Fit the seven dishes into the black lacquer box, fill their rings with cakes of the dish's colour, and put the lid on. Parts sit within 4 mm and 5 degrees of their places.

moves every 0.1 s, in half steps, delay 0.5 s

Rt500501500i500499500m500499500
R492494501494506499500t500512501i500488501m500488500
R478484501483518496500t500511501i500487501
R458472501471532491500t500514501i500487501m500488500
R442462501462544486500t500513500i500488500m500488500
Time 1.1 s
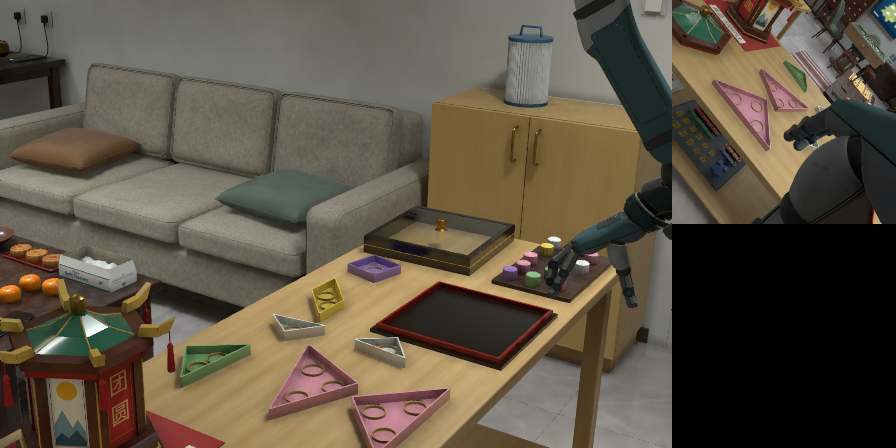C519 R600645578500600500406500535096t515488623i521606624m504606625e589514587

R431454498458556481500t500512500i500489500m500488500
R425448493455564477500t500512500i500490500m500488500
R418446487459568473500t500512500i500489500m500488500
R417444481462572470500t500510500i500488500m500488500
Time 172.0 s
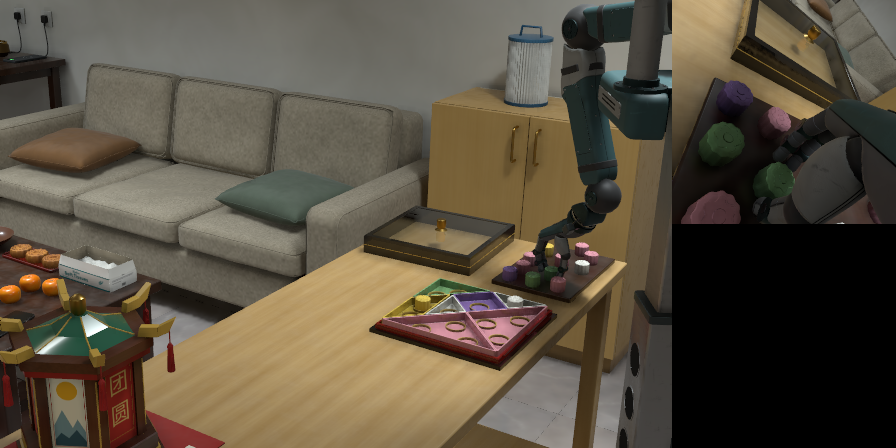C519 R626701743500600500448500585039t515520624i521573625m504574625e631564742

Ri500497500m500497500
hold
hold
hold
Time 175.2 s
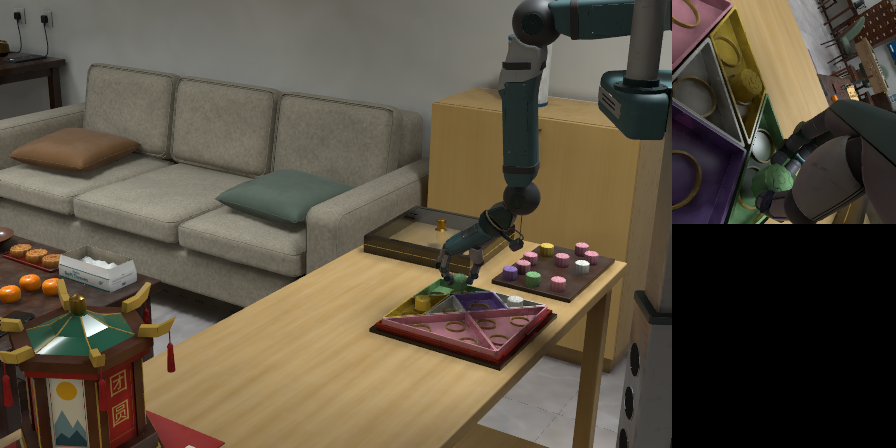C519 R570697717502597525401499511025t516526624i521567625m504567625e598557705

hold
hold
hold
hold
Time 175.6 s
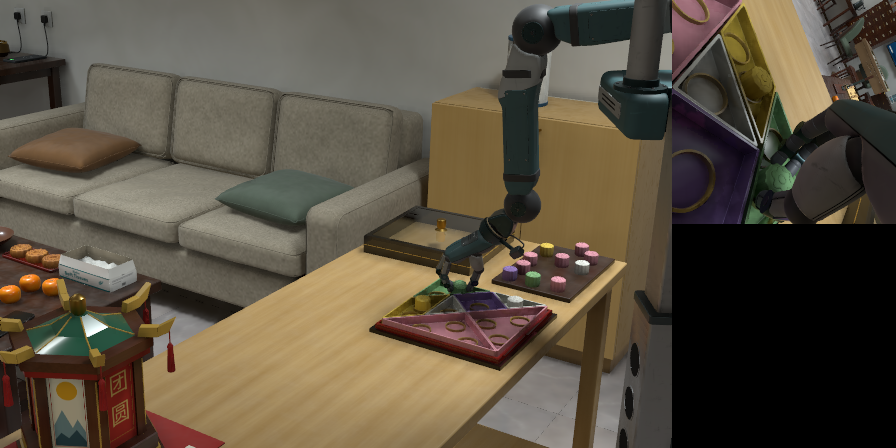C519 R570700716501597524401498511025t516526624i521567625m504567625e598560704

R502500498
hold
hold
hold
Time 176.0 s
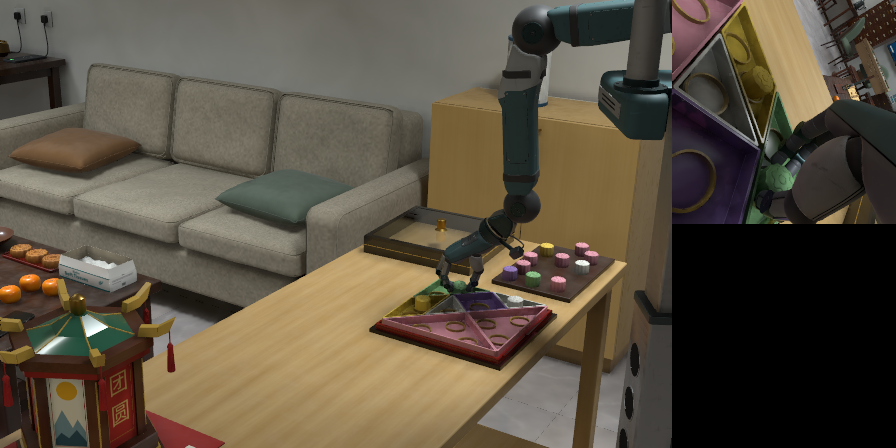C519 R570700716501597524401499511025t516526624i521567625m504567625e598561704

R500498500t500497500i500503500m500504500
Rt499493500i500508500m500507500
R500494500t499492500
R500490502t500496500i500504500
R500480502
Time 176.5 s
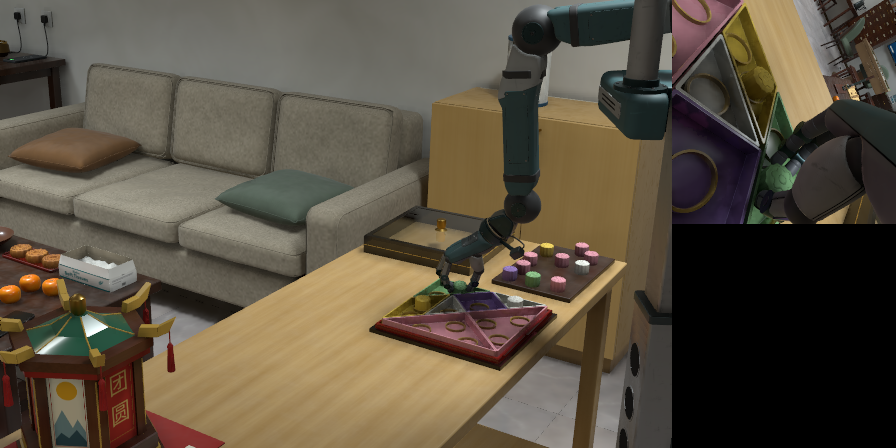C519 R570700716501597524401498511025t516526624i521567625m504567625e598561704

R504474502
R527480511500506500500
R549492521498512500500
R540504517
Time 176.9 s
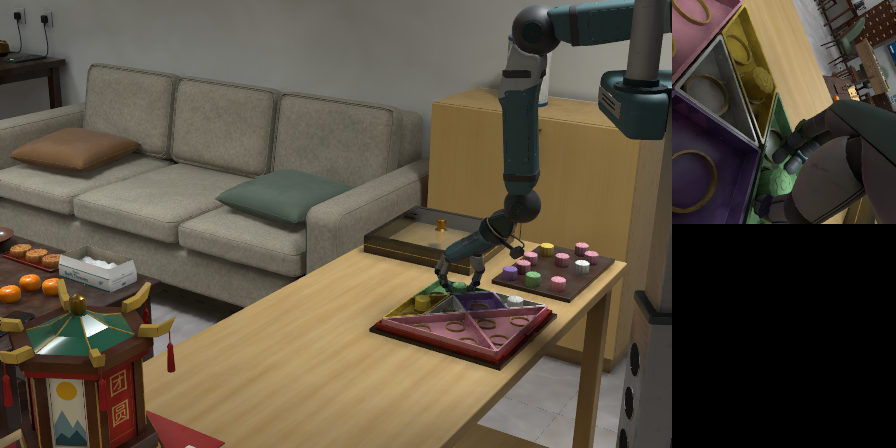C519 R570700716501597524401499511037t515521624i521573625m504572626e598560704

R519508508500504500500
R504490504
R503466510500504500500
R514446537496514500500
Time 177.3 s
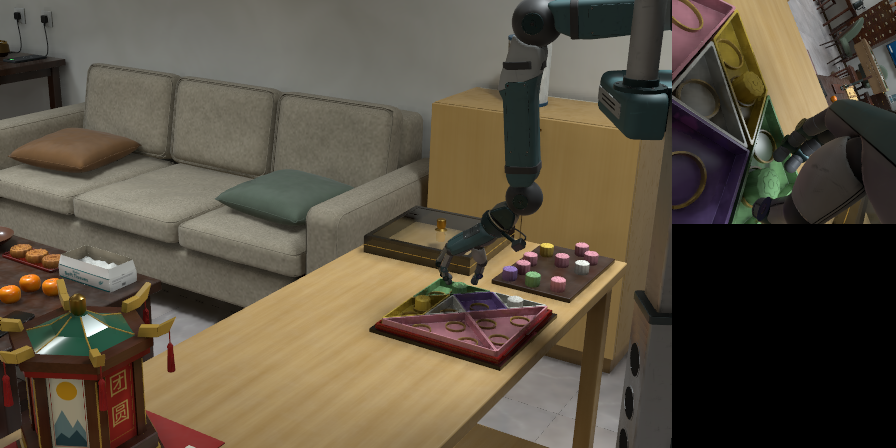C519 R571696717501597524401498512039t515520624i521574625m504573626e598556705

R530442565494526503500
R545452591492536503500
R556466604490542503500
R567478609491546505500
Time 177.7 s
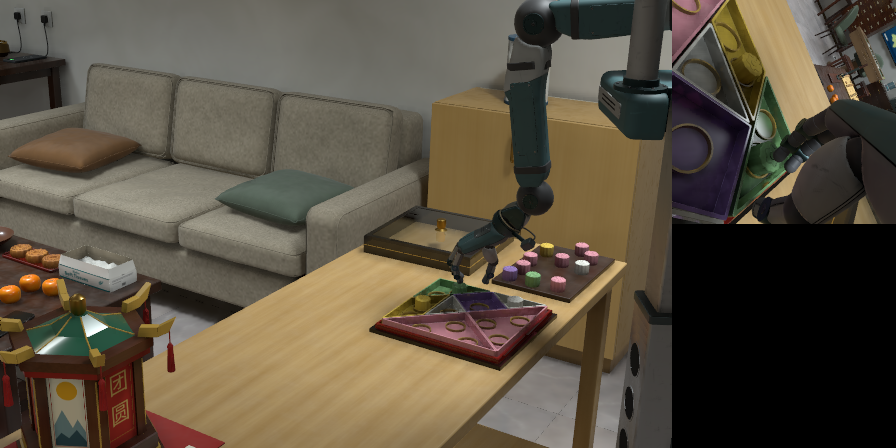C519 R577696719502597524401499516039t515519624i521574625m504573626e600556708

R575488608491546505500
R583494605493546505500
R590498602493546505500
R596502598493548507500
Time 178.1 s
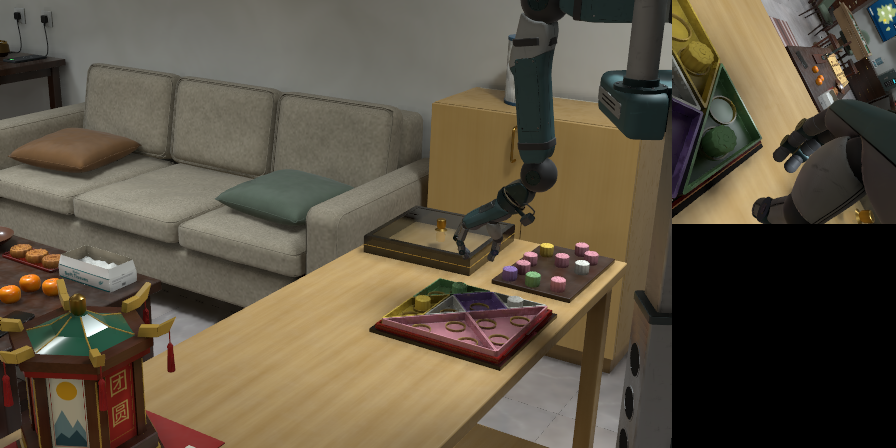C519 R582685730505598520405498532039t515520624i521574625m504573626e604545717

R599504591493546507500
R606508584493546507500
R607512576495544507500
R600522563497538506500
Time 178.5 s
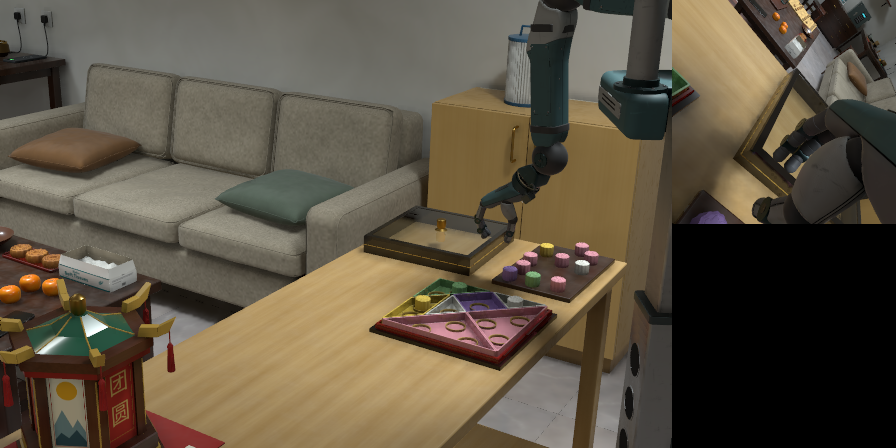C519 R596682751506599511421498561039t515520624i521574625m504573626e617542732

R584530549496532504500
R554536530498520502500
R528536513
R510522503500502500500
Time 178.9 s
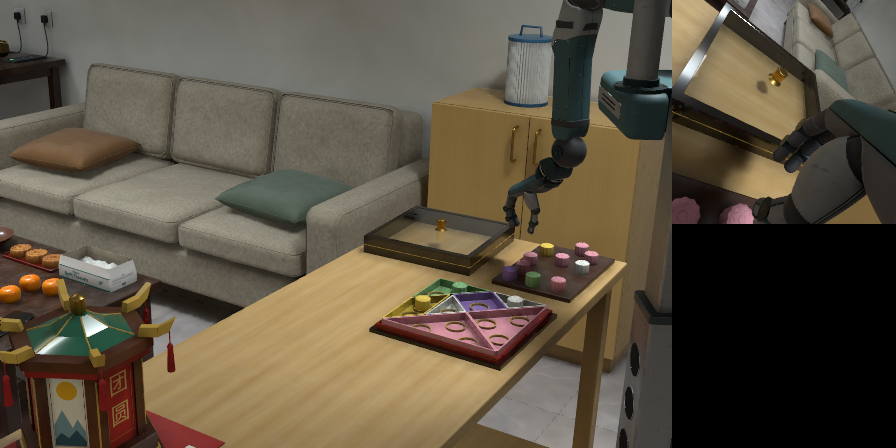C519 R615683770503600503445499584039t515520624i521574625m504573626e633542744

hold
R502500500
hold
hold
